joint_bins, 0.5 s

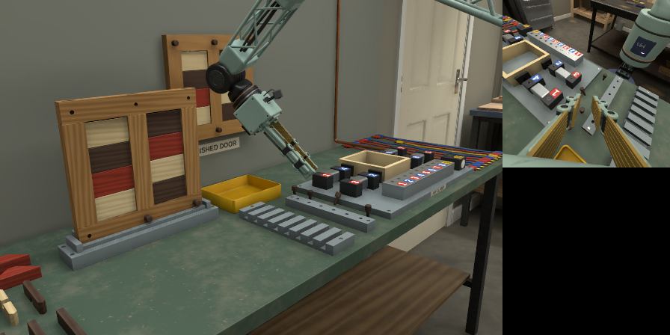R joints -3 60 71 -17 89 -20, 796 -61 89, -60 -32 -74, -49 87 2, 30. Torso joints 135. Base. Camera 87 803 412, 71 -65 -28, -68 -73 -3

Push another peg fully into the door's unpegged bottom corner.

128 133 126 126 127 128 43 128 128 128 128
